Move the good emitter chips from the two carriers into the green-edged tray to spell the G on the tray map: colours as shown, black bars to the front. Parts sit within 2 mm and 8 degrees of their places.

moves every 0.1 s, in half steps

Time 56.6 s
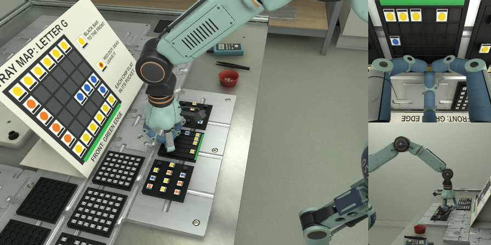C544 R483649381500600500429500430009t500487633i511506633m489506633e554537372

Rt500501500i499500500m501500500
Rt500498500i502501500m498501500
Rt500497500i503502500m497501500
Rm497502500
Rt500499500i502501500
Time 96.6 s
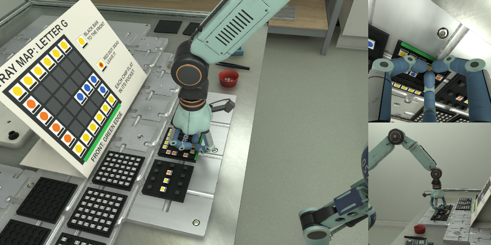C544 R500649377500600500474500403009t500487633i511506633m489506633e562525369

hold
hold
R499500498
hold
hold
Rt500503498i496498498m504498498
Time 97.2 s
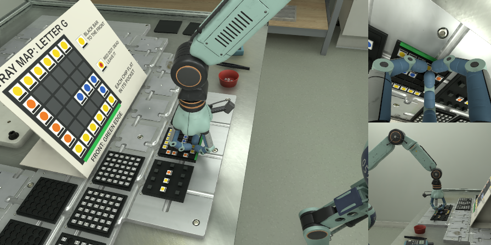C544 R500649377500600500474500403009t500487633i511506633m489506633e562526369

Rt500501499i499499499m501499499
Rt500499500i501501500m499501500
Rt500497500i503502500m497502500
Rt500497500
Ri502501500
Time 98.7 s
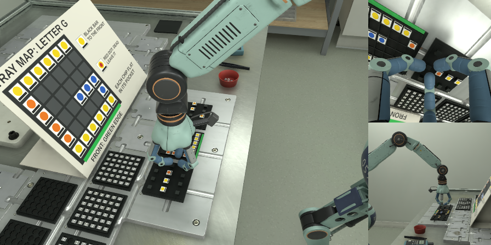C544 R488645360500600500474500403015t500484632i514508633m486508633e558530362

R476506467
R488504483
hold
hold
hold
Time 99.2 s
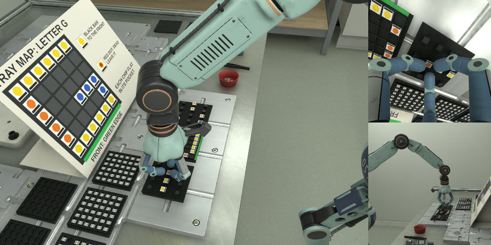C544 R485646356500600500474500403015t500484632i514508633m486508633e556533359

R500506500
R498512501
R498510501
R500506500
hold
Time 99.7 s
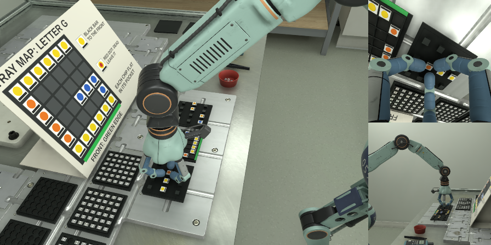C544 R485648356500600500474500403015t500484632i514508633m486508633e555534360

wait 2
Rt500505500i496497500m505497500
hold
Rt500505500i495498500m505497500
Rt500499500i499500499m501499499
Rt500502498i496498497m504498497
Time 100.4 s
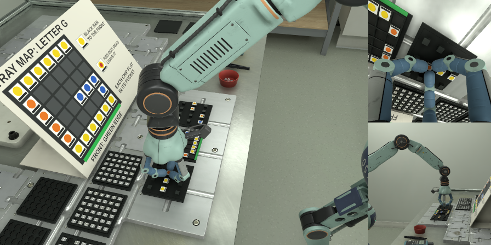C544 R485648356500600500474500403009t500488633i511506634m489506634e555534360

Rt500503497i495497495m506497495
Ri495497496
hold
hold
R500494500
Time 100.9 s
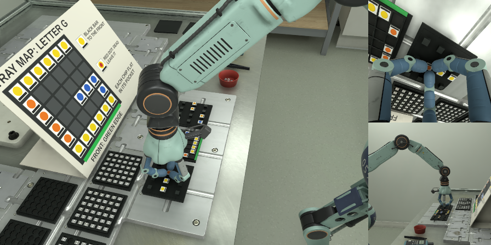C544 R485648356500600500474500403009t500487633i511506633m489506633e555534360

R502486504
R508484518
R515486537
R521494556
R525502565
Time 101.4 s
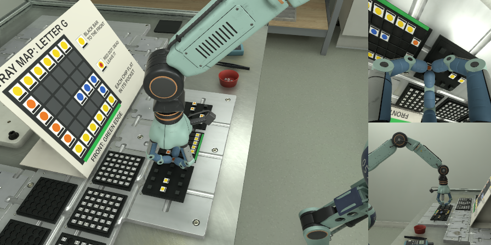C544 R489645365500600500474500403009t500487633i511506633m489506633e558530363

R520512555
R512518532
R506518513
R502514504
R500508500
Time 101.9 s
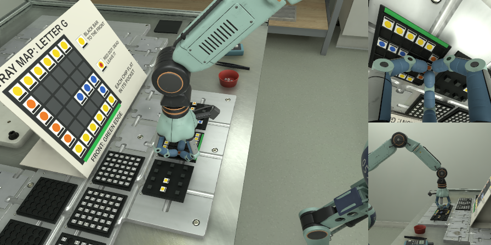C544 R491649371500600500474500403009t500487633i511506633m489506633e558530367

R500504500
hold
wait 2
Rt500502499i498498498m503499498
Rt500499500i499500500m501500500
Rt500498500i502501500m498501500
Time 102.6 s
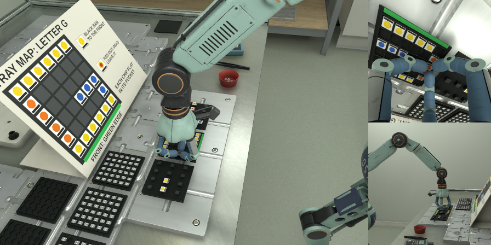C544 R491649371500600500474500403009t500487633i511506633m489506633e558531367

Rt500497500i503502500m497502500
hold
hold
R500494500
R500486500
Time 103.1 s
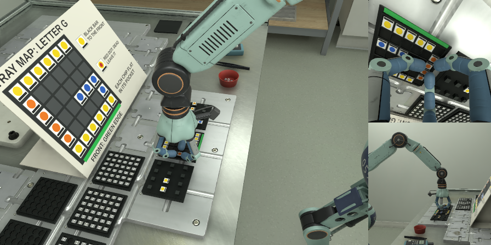C544 R491649371500600500474500403015t500484633i514508633m486508633e558530367

R498480495
R494480483
R489486466i499500500
R480494445
R477500434m500500499
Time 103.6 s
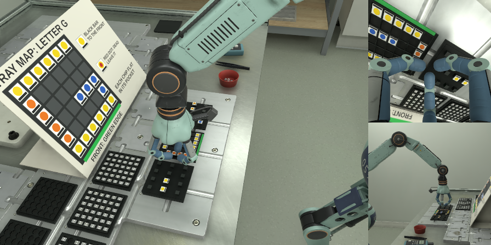C544 R489645364500600500474500403015t500484633i514508633m486508633e558530363

R475502430
R478504442
R485506456
R491504475
hold
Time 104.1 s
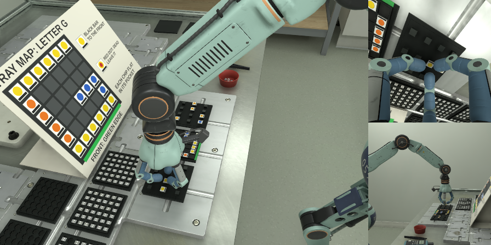C544 R484646351500600500474500403015t500484633i513508633m486508632e555534357

R499502498
hold
hold
R500506500
R500512500
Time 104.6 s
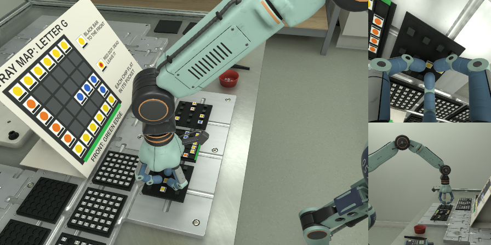C544 R484647350500600500474500403015t500484633i513508633m486508632e555534357

R500512500
R500506500
hold
hold
R500500500t500505500i495497500m504498500
hold
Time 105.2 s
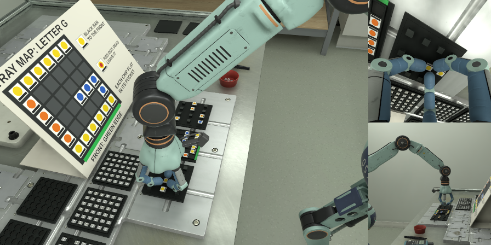C544 R484648350500600500474500403013t500485633i513507633m487507632e554535357

Rt500505500m504498500
Rt500500499i499499499m501500500
Rt500502498i496498497m504498497
Rt500503497i494497496m505497496
hold
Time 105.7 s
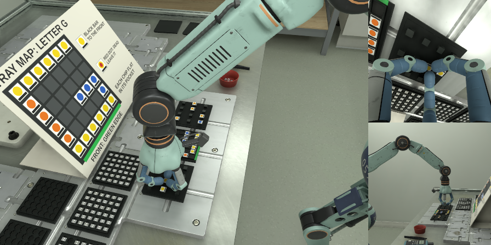C544 R484648350500600500474500403009t500488633i510506633m489506633e555535357

Ri495497496
hold
hold
R500494500
R501486502
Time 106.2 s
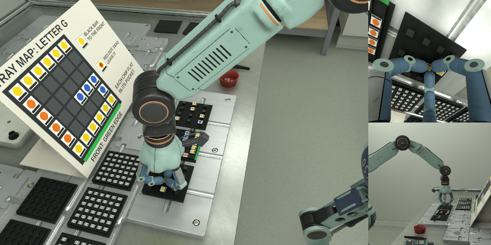C544 R484648350500600500474500403009t500487633i510506633m489506633e555535357

R509484511
R520486526
R536492545
R548496562
R549502565
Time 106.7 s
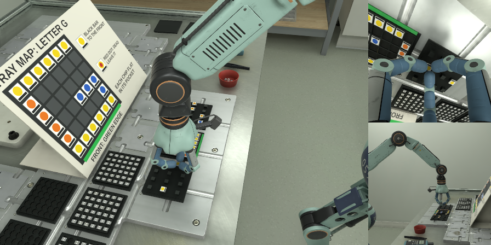C544 R492645362500600500474500403009t500487633i510506633m489506633e559528361

R547506560
R532512542
R518518525
R507518510
R503514501
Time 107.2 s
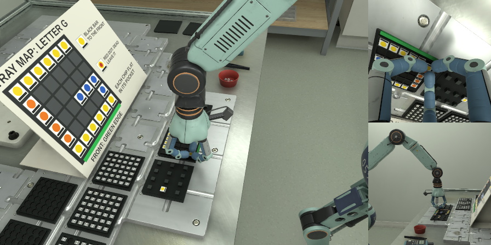C544 R499648370500600500474500403009t500487633i510506633m489506633e562526366

R500508500
R500504500
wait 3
Rt500502499i497499498m503498498
Rt500499500i499500500m501500500
Rt500498500i502501500m498501500
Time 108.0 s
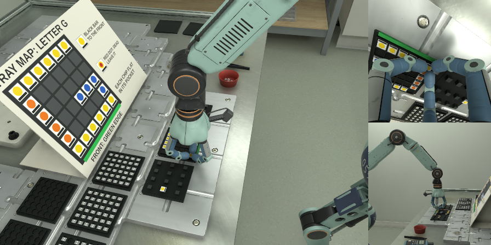C544 R499649370500600500474500403009t500487633i510506633m489506633e561526366

Rt500497500i503502500m497502500
Ri504502500
Rm499501500
R500494500i501501500
R500486500
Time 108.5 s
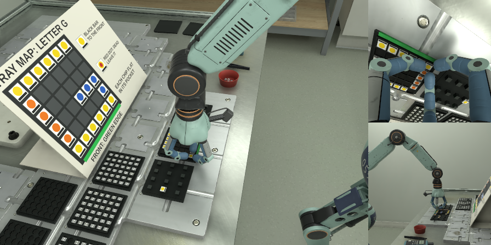C544 R499649370500600500474500403016t500484633i514508633m486508633e561526366

R498480495
R492480486
R481486473
R469492455
R460498441
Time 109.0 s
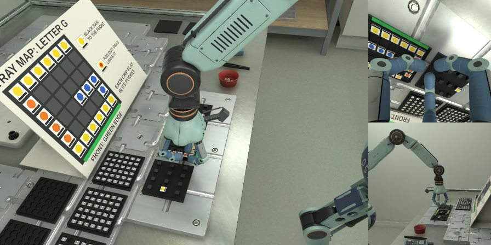C544 R495645364500600500474500403016t500484633i514508633m486508633e561526363

R457500434
R457502434
R459502438
R466504449
R478508466
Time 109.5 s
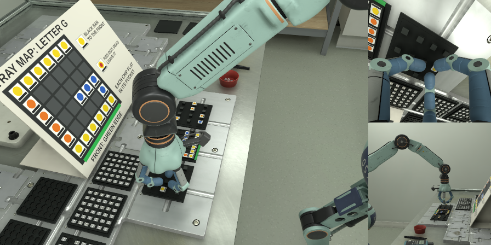C544 R484645347501600500474501403016t500484633i514508633m486508633e555534355

R487506482
R495502494
hold
hold
R500506500
R500512500
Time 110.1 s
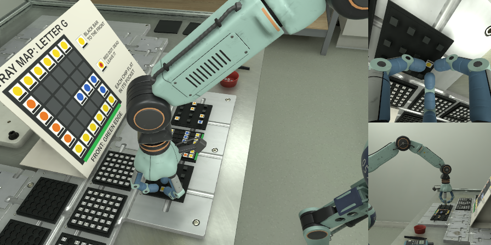C544 R482646345500600500474500403016t500484633i514508633m486508633e554536354

R500512500
R500508500
hold
hold
hold
Rt500505500i495497500m505497500
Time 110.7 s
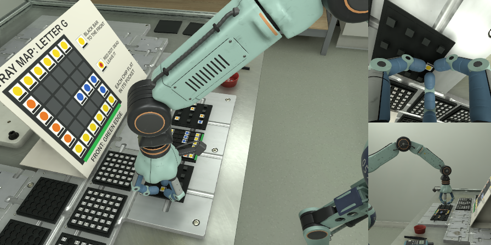C544 R482648345500600500474500403015t500485633i514508633m486508633e554537354

hold
Rt500505500i495497500m505497500
Rt500500499i498499498m502499498
Rt500502497i496498496m504497496
Rt500503496i495497495m505497495
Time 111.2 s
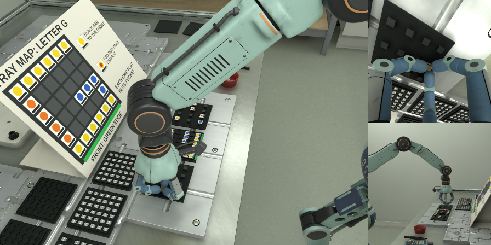C544 R482648345500600500474500403009t500487633i511506633m489506633e554537354

hold
Rt500504498i495497497m505497497
hold
hold
R500494500
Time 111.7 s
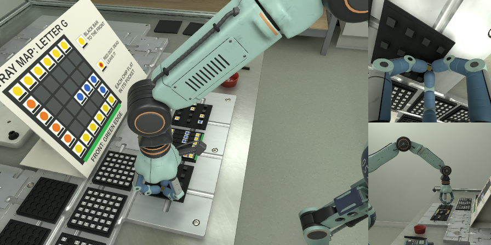C544 R482648345500600500474500403009t500487633i511506633m489506633e554537354

R500486504
R500484520
R498486540
R496492568
R494496593
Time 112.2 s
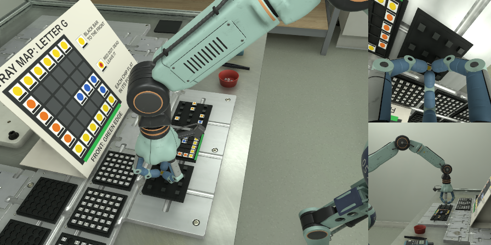C544 R482645356500600500474500403009t500487633i511506633m489506633e555535358

R494500599
R496506594
R497514565
R498520538
R498518516
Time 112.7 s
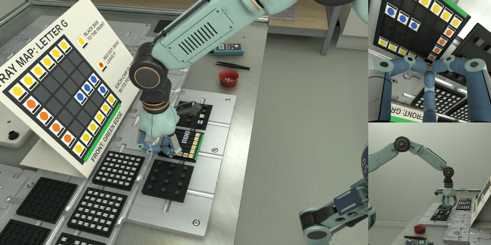C544 R481648374500600500474500403009t500487633i511506633m489506633e553537368

R499512503
R500508500
hold
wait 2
Rt500502499i497499498m503498498
Rt500499500i499500500m501500500
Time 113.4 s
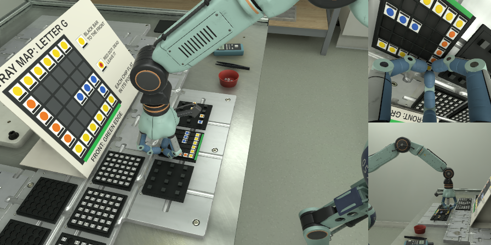C544 R480649374500600500474500403009t500487633i511506633m489506633e553538368

Rt500498500i502501500m498501500
Rt500495500i504502500m496502500
Ri505503500m495503500
hold
hold
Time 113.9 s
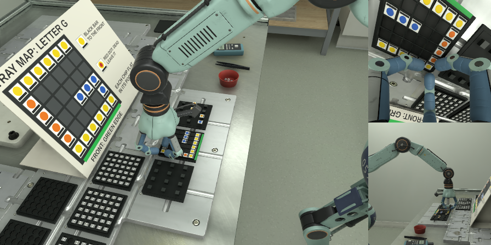C544 R480649374500600500474500403019t500482633i516509633m484509633e553538368

hold
R500496500
R500486500
R506478504500498500500
R512478512500492500500
R526486528500484500500
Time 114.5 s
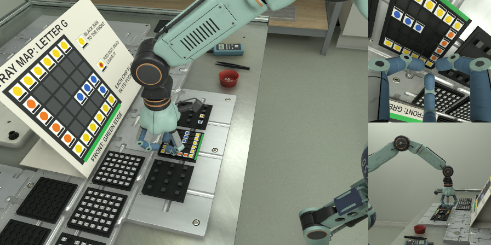C544 R482645375500600500477500403020t500482633i516509633m484509633e554535369

R544494544500474500500
R556498556500466500500
R561500562500460500500
R561500562501460497500
R558502561501462497500
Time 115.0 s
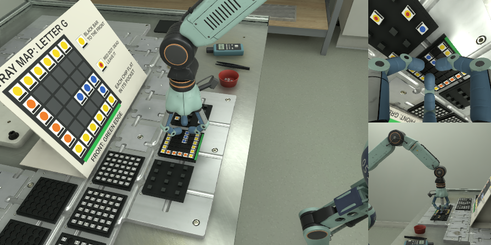C544 R496645390500600500508500400020t500482633i516509633m484509633e562527376

R550504552500470500500
R534506535500480500500
R517504519502488499500
R507504506
hold
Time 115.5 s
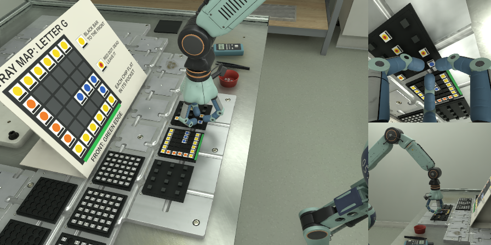C544 R504646399500600500526500403020t500482633i516509633m484509633e565524379

R500500500
hold
R500504500
R500510500
R500512500
R497508499
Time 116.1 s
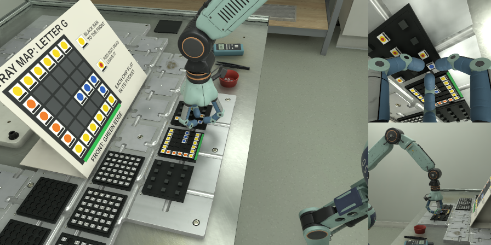C544 R504648399500600500525500403020t500482633i516509633m484509633e564525380

R497504499
R500502500
hold
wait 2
Rt500505500i495497499m505497499
hold
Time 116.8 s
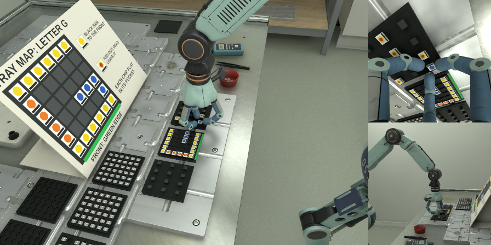C544 R504648399500600500525500403020t500482633i516509633m484509633e564525380

Rt500505500i495497500m505497500
Rt500504500i496498500m504498500
Rt500504500i496498500m504498500
Rt500501499i497499498m503499498
Rt500503497i495497496m505497496
R500502500m505497495
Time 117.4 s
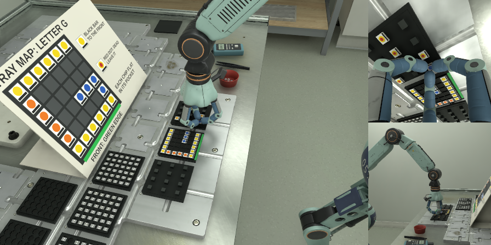C544 R504648399500600500525500403009t500488633i511506633m489506633e564525380

Rt500503497
hold
hold
R500494500
R500486500500502500500
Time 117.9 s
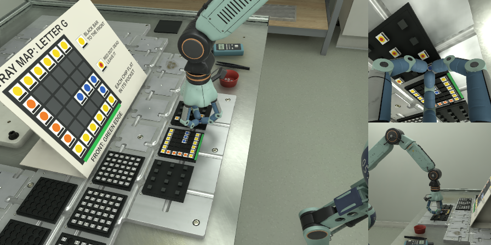C544 R504648399500600500525500403009t500487633i511506633m489506633e564525379

R499484498500512500500
R498486495500526500500
R495492489500550500500
R493498484500574500500
R491500480498594501500
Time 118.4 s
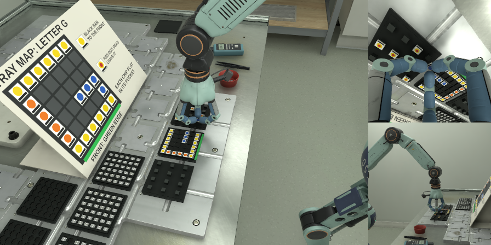C544 R503645396500600500488500401009t500487633i511506633m489506633e565524378

R490500478498602501500
R490500478500604500500
R490500478500606500500
R491502480498592501500
R493506484498574501500
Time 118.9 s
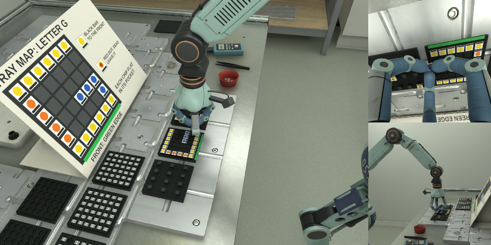C544 R500645390500600500413500451009t500487633i511506633m489506633e564524375

R494514492500548500500
R496520495500526500500
R498518496
R500512500
R502508499500500500500
